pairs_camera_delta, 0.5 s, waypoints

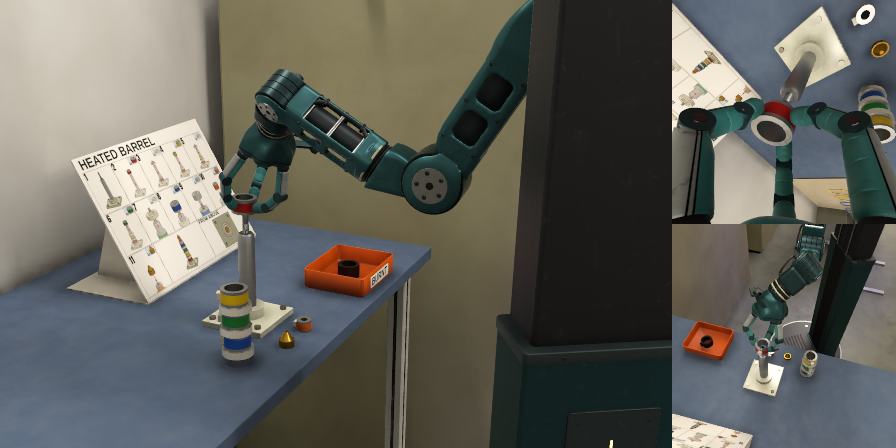R -146 -37 1452, -31 82 49, -9 49 -87, 36, tips 0 -31 152, 14 8 148, -27 16 152. Base. Camera 652, 0 -95 -32

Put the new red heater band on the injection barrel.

position x=-1 y=+107 z=+36 rotation rx=+2.4 ry=-1.2 rz=+3.6 grip=-15 thumb thumb_x=+0 thumb_y=+13 thumb_z=-4 index index_x=-1 index_y=-2 index_z=-1 middle middle_x=+14 middle_y=-10 middle_z=-6 | base forward=+0 left=+0 turn_left=+0.0
